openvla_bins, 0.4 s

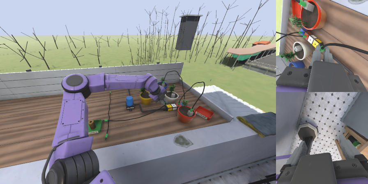R 553 202 9, 0 84 54, 75 36 -56, 94. L 177 69 625, 56 59 57, -71 70 -2, 12. Base. Head 41 33. Camera 549, 0 -84 -54

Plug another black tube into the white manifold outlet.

128 128 128 128 128 128 255 151 118 130 99 88 95 1 128 128 128 128 128
